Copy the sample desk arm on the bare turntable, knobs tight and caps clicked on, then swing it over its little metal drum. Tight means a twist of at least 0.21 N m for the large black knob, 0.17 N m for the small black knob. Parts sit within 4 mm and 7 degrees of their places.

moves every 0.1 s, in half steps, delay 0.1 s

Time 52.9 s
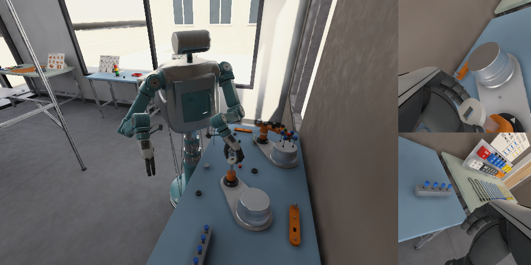C532 R442652417500600500525500403059t515510624i521584625m504584626e394640488 L540670449503600498426504567046t515487624i521426625m504426625e556640529

L502524501
L500524500
L500538500
L500552500
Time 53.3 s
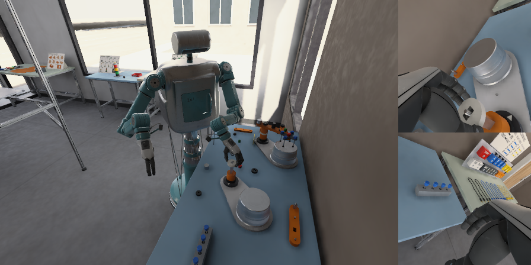C532 R442652417500600500525500403059t515510624i521584625m504584626e394640488 L540675449503600498426504567046t515487624i521426625m504426625e555642531

L500560500
L500558500
L500544500500500500500
L497528501
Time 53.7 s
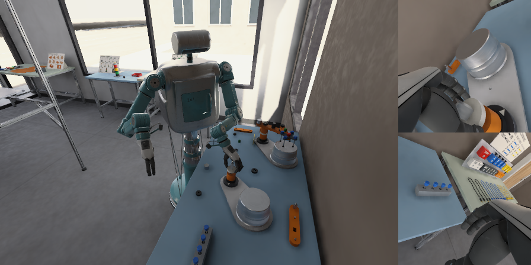C532 R442652417500600500525500403059t515510624i521584625m504584626e394640488 L541687449503600498426504567046t515487624i521426625m504426625e553644533

L498512499
L500504500
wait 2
L500502500t500494500i500504500m500502500
L500500500t501500500i500500501m500501500
Lt500501500i500499500m500499500
L500496500t500502500i500498500m500498500
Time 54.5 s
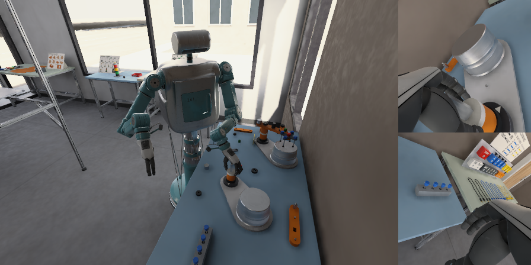C532 R442652417500600500525500403059t515510624i521584625m504584626e394640488 L540690449503600498426504567048t514488624i521425626m504425626e553644533

L500476500t500502500i500498499m500497500
L500452500t500503500i500497500m500497500e513490491
L500436500t500507500i500490500m500490500e516486486
L502430501t501508500i500488500m500488500
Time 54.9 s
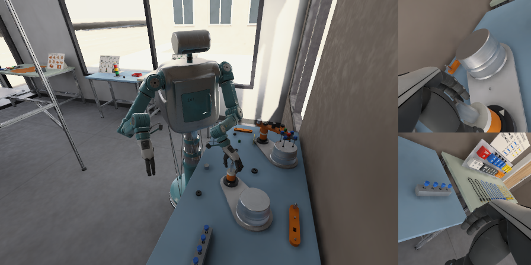C532 R442652417500600500525500403059t515510624i521584625m504584626e394640488 L540684449503600498426504567054t514491624i521422625m504422626e554644533

L505426503t501504500
L509428509
L522424524500502500500i500498500
L538426541499506502500
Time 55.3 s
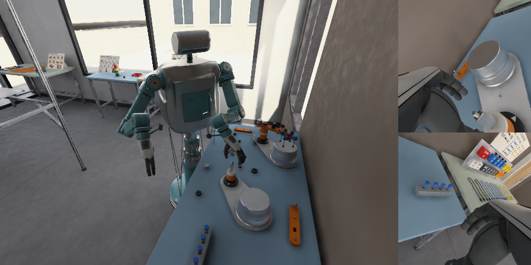C532 R442652417500600500525500403059t515510624i521584625m504584626e394640488 L541670450503600498426504567070t515496624i521412625m504411626e557641530

L556446559498510504500
L567470573497512505500e575512564
L572486580497512505500e580514582
L573496583497512505500e575512593
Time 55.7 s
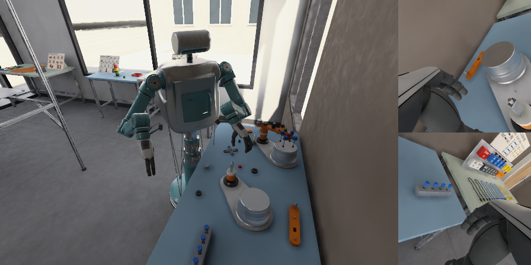C532 R442652417500600500525500403059t515510624i521584625m504584626e394640488 L553658464500600495431503572070t515496624i521411625m504410626e569642538

L572502585497512505500e569508603
L572502585497512505500
L569502586496512507500
L567502586498512508500
